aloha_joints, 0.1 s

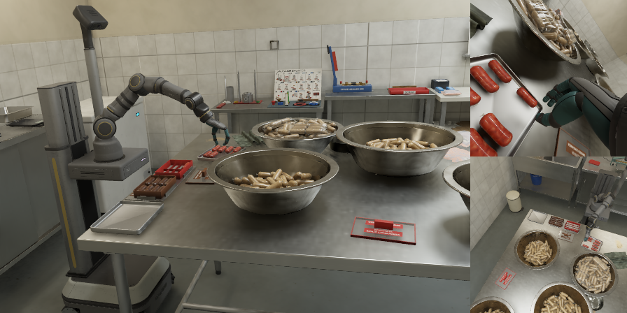R joints -33 41 -51 81 49 38 -27, 631 -6 946, 0 -1 -100, 100 -6 0, 24, tips 12 21 105, 17 58 106, 4 58 105. Torso joints 493. Base. Camera 1143 -1673 1433, -25 92 -30, 97 24 -6
[-0.571, 0.720, -0.891, 1.413, 0.848, 0.671, -0.471, 0.30, 0.012, 0.021, 0.105, 0.017, 0.058, 0.106, 0.004, 0.058, 0.105, 0.493, 0.000, 0.000, 0.000]

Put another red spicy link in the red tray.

[-0.574, 0.819, -0.880, 1.307, 0.854, 0.670, -0.371, 0.30, 0.012, 0.020, 0.105, 0.017, 0.058, 0.106, 0.004, 0.057, 0.105, 0.493, 0.000, 0.000, 0.000]
